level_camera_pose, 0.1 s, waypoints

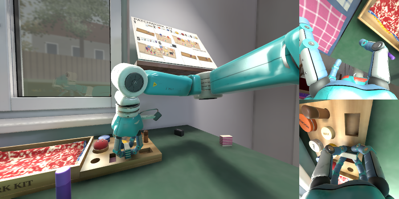R -69 162 303, -10 94 33, -43 26 -86, 21, tips 0 -17 122, 17 0 123, 0 18 122, -18 0 122. L -415 18 55, -1 100 0, -14 0 99, 67, tips 0 40 124, 96 0 109, 0 -40 123, -96 0 109. Base. Head -36 2. Camera 987, 0 4 100, 100 0 0
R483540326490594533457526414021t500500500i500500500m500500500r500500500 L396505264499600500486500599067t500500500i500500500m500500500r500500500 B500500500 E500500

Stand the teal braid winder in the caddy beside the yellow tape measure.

R483540326490594533457525413020t500499500i501500500m500501500r499500500 L396505264499600500486500599066 B499500500
